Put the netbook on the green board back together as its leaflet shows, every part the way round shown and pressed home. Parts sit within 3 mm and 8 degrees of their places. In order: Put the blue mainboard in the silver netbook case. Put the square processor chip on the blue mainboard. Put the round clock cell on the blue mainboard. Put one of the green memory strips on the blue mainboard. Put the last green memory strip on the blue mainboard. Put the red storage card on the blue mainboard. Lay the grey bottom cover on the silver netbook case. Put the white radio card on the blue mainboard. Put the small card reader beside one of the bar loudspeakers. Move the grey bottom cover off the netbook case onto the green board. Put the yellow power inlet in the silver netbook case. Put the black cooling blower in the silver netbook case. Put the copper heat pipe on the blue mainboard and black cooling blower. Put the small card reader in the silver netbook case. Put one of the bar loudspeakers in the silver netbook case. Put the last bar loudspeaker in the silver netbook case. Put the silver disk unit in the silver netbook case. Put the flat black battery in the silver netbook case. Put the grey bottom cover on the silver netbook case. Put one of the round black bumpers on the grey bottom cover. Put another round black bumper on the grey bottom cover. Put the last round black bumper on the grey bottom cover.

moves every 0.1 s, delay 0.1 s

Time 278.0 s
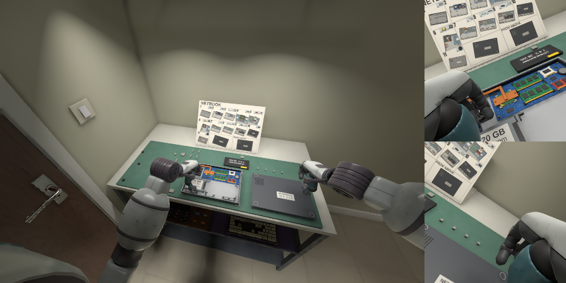C541 R601645347501600507522493597016t524533633i526584636m509554593e665577227 L482667366522597495476500403040t522484646i522401647m508446593e421660249 E513541

R495502505499500501500t500498500i499501500 L500493500
R488504511t500495500i499505500 L498485501
R479506519500500502500t500492500i499508499 L490478505501499501500
R473508525500500503500t498490505i498510504 L479477509501497502500
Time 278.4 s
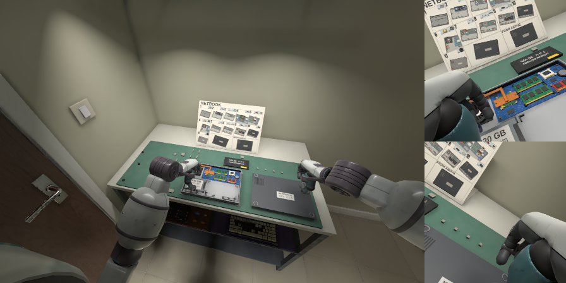C541 R597646350500600506522494597021t524530633i525587636m509554593e662580233 L481663367522597495477501403040t522484646i522401647m508446593e420660252 E513541

R465511532500500503500t497492508i498507507 L466477514501494502500
R459513538499500504500t497495506i498505506e477525546 L456479518501492503500
R455515541499500504500e472525549 L449482521501492504500
R455515543500500504500t499499501i500501501e469524548 L446486523501492504500
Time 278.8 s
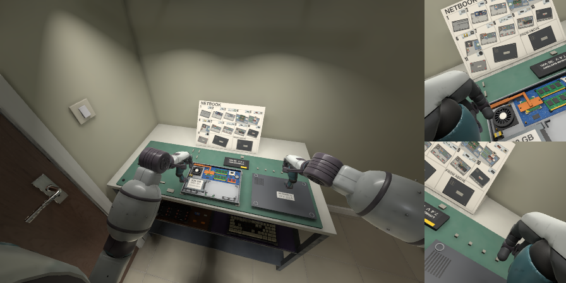C541 R583651364495600505523496597035t521520641i523597642m509554593e654590250 L467654373519598499485502401040t522484646i522401647m508446593e414657257 E513541

R454517542500500504500e467525545 L445489523502491504500
R454518542500500504500t502499500e465524544 L445490522502491505500
R454517542501500504500e463521542 L445490522502491505500
R455517542501500504500 L445491523502491505500
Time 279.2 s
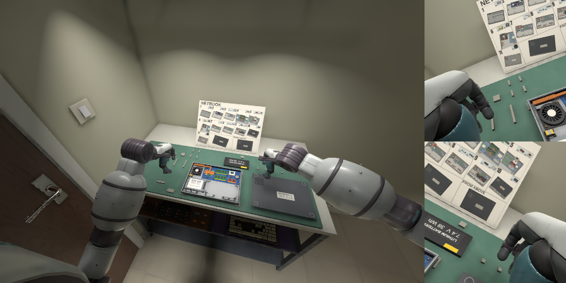C541 R564657381489599504523499597036t522519641i523597643m509554593e639599269 L444649382512599503497503400040t522484646i522401647m508446593e406653262 E513541

R455518541500500505500 L445494523501491505500
R457517539500500505500 L445494523501491505500
R463515534501500504500e464511529 L446494522501491505500e487490512
R470513528501500503500 L448494521501491505500
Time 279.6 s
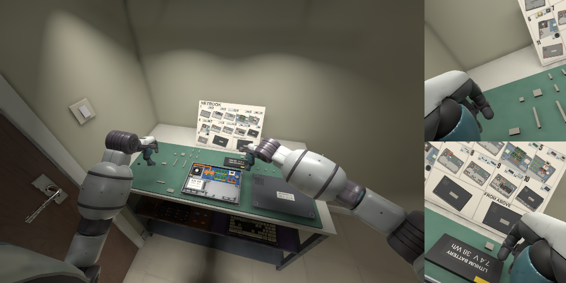C541 R546664398482598503522501597036t523519641i523597643m509554593e623606283 L422647392506600505509505401040t522484646i522401647m508446593e399649267 E513541

R478509521 L455495518501492504500
R485507515501500501500 L462496516501494504500
R492503508 L473498511501496503500
L481498508501497502500
